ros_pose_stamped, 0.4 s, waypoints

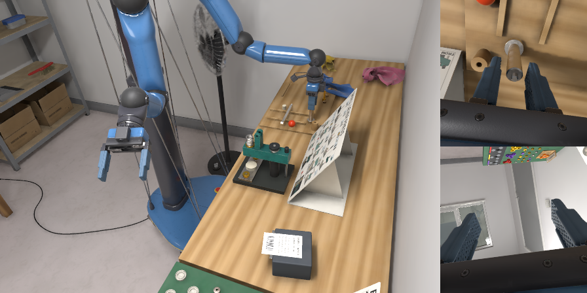R 279 -656 1168, 31 -85 -42, 94 34 0, 94. L 574 242 884, 0 0 -100, 0 100 0, 34. Base. Camera 802 -1102 1717, -37 70 -61, 91 40 -10
right_pose: {position: {x: 0.2795, y: -0.6559, z: 1.1678}, orientation: {x: 0.484, y: 0.691, z: -0.307, w: 0.440}}
right_gripper: {position: 0.0940}
left_pose: {position: {x: 0.5745, y: 0.2416, z: 0.8841}, orientation: {x: 0.000, y: -1.000, z: -0.002, w: 0.002}}
left_gripper: {position: 0.0337}
base: {forward: 0.0000, left: 0.0000, turn_left: 0.000}

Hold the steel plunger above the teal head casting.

right_pose: {position: {x: 0.2794, y: -0.6559, z: 1.1678}, orientation: {x: 0.484, y: 0.691, z: -0.308, w: 0.440}}
left_pose: {position: {x: 0.5739, y: 0.2422, z: 0.8788}, orientation: {x: 0.000, y: -1.000, z: -0.002, w: 0.000}}
